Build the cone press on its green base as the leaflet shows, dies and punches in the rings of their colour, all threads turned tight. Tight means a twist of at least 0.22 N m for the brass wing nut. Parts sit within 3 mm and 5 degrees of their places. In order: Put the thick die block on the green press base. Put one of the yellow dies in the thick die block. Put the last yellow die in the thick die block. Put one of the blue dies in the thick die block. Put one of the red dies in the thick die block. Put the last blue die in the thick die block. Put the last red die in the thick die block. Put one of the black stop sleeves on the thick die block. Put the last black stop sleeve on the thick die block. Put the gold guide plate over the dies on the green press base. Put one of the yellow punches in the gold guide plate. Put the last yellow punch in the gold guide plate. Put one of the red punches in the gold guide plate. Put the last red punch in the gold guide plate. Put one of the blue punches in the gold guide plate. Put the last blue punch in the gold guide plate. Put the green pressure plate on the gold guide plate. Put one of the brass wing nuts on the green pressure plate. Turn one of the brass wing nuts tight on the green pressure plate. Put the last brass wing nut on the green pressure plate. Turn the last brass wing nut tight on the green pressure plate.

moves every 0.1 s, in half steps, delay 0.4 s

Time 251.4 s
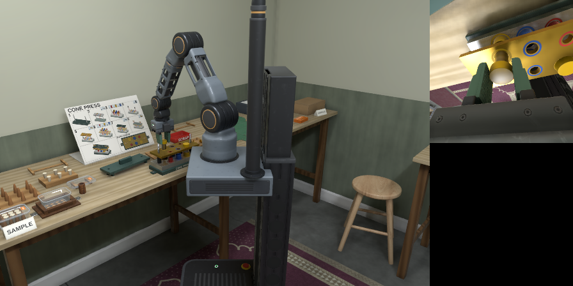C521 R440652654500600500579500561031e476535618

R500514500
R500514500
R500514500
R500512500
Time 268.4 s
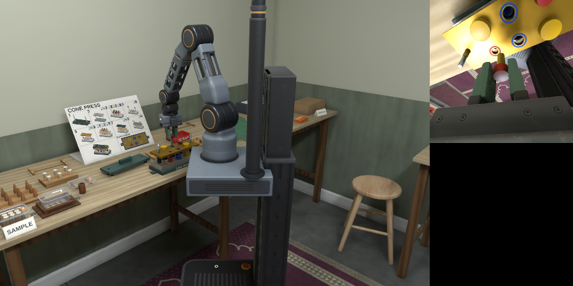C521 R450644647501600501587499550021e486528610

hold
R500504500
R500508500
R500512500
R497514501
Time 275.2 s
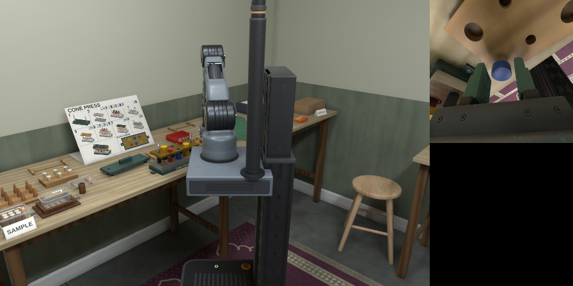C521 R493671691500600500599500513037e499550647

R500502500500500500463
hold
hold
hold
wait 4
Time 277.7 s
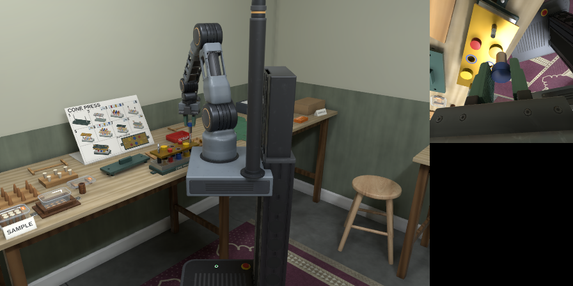C521 R469635666500600501598500482026e495526612

R495522496500502500500
hold
hold
hold
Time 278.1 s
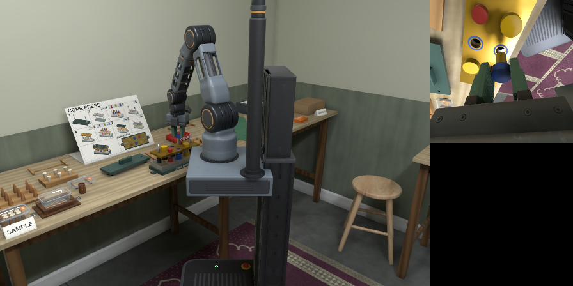C521 R457646655500600500596500473026e487529614

R500504500
R500508500
R500512500
R500512500
R500514500
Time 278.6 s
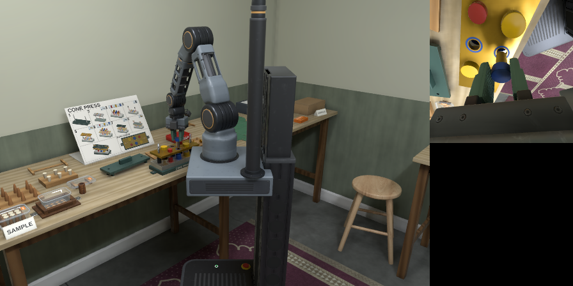C521 R457648654500600500596500472026e486530616

R500514500
R500514500
R500514500
R500514500
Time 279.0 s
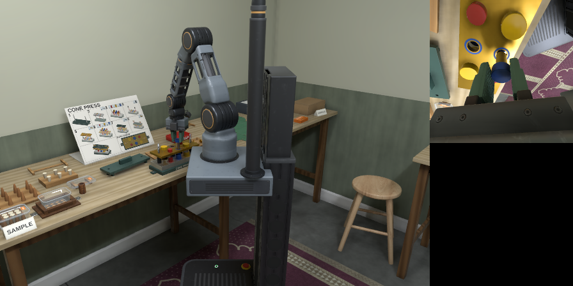C521 R457650654500600500596500472026e485531617

R500514500
R500514500
R500514500
R500514500
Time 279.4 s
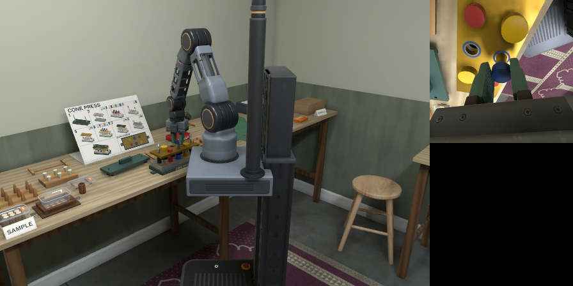C521 R457652654500600500596500472026e484532618

R500512500
R500512500
R500514500
R500514500
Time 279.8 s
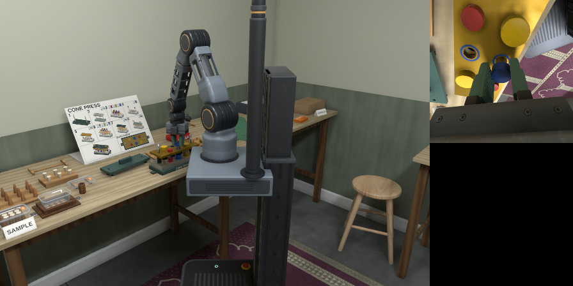C521 R457655654500600500596500472026e483533620

R500514500
R500510500
R500506500
hold
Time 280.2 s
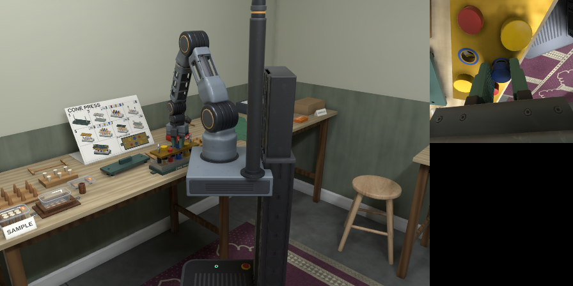C521 R457658654500600500596500472026e481535622

hold
R500502500500500500510
hold
hold
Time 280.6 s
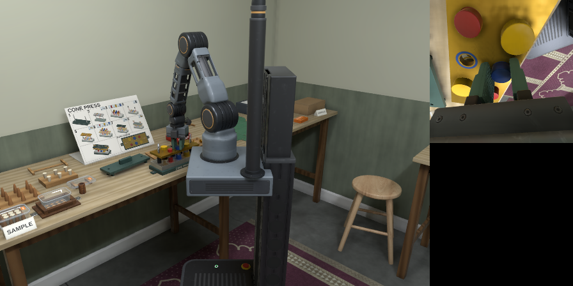C521 R457659654500600500596500472026e481535623

hold
hold
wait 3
R500494500
R500480500
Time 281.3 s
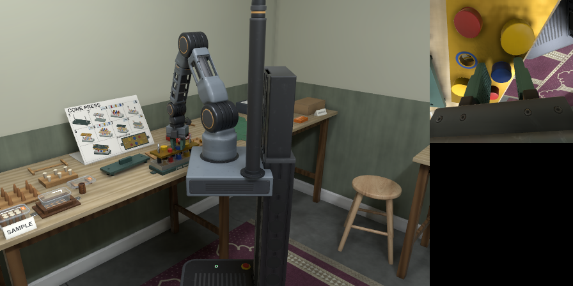C521 R457659654500600500596500472036e481535623

R503462503
R507450509
R522444529
R543446558
R565458582
R577478595
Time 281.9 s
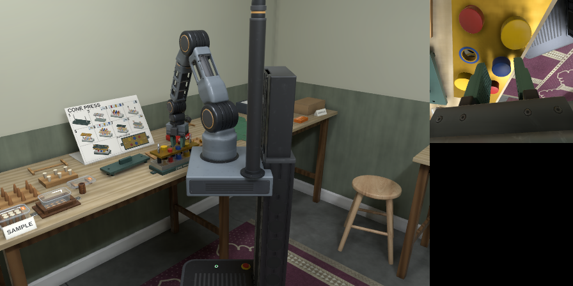C521 R457655654500600500596500472036e483533620

R581498602
R580514604501498498500
R581524602
R581530602
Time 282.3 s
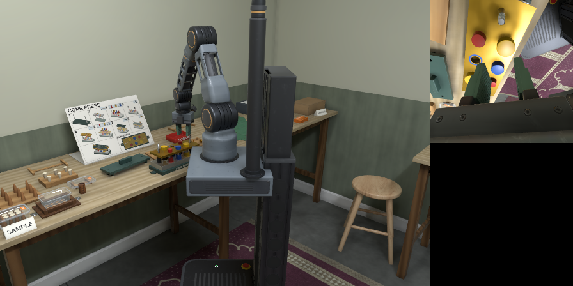C521 R465643665500600500596501472036e491529618

R581536600
R580544600500498500500
R573550593
R567554587
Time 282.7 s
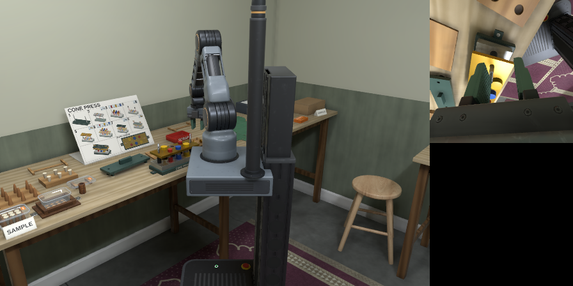C521 R484645688500600500596500473036e498537633

R554554570
R535550546
R517536523
R506520508503500499500
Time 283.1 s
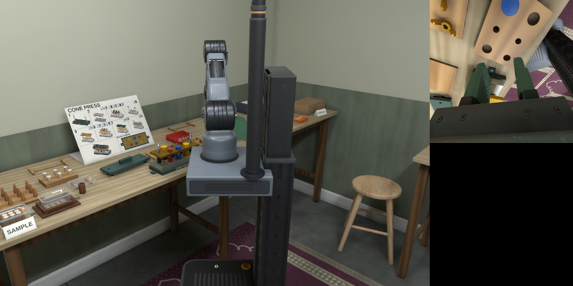C521 R499653709499600499597500474036e505550648

hold
hold
hold
R500518500
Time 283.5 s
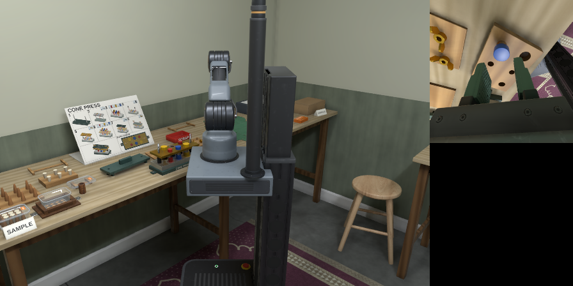C521 R506661717500600499597500474036e507557653

R500532500
R498544499
R497542501
R500536500
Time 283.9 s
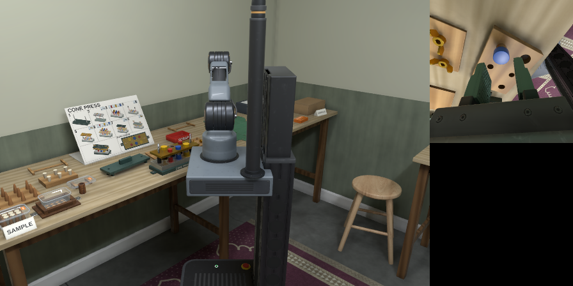C521 R506661717500600500597500474036e507558653

R500524500
R500514500
hold
hold
